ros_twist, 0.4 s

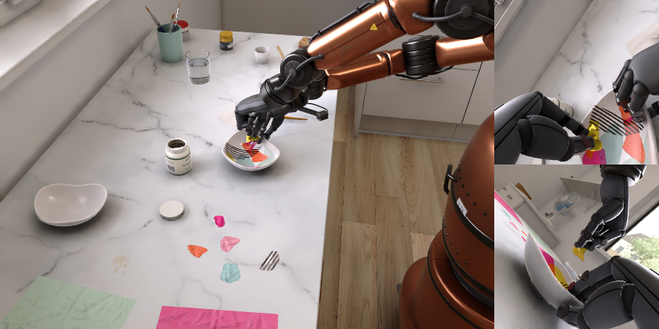R 658 -44 33, 37 54 -76, 44 62 66, 3, tips 12 28 104, 18 43 105, 3 44 105, -11 49 102. L 665 17 94, 2 -1 -100, -99 15 -2, 0, tips 13 -33 105, 14 -44 106, 5 -37 57, -9 -35 50. Camera 503 856 688, 16 -76 -63, -98 -19 -1

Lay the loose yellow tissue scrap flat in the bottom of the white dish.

right_twist: {linear: {x: 0.000, y: 0.000, z: 0.000}, angular: {x: 0.00, y: 0.00, z: 0.00}}
right_gripper: {position: 0.000}
right_thumb: {thumb_x: 0.000, thumb_y: 0.000, thumb_z: 0.000}
right_index: {index_x: 0.000, index_y: 0.000, index_z: 0.000}
right_middle: {middle_x: 0.000, middle_y: 0.000, middle_z: 0.000}
right_ring: {ring_x: 0.000, ring_y: 0.000, ring_z: 0.000}
left_twist: {linear: {x: 0.002, y: -0.015, z: -0.002}, angular: {x: 0.02, y: 0.00, z: 0.06}}
left_gripper: {position: 0.000}
left_thumb: {thumb_x: 0.000, thumb_y: 0.000, thumb_z: 0.000}
left_index: {index_x: 0.000, index_y: 0.000, index_z: 0.000}
left_middle: {middle_x: 0.000, middle_y: 0.000, middle_z: 0.000}
left_ring: {ring_x: 0.000, ring_y: 0.000, ring_z: 0.000}
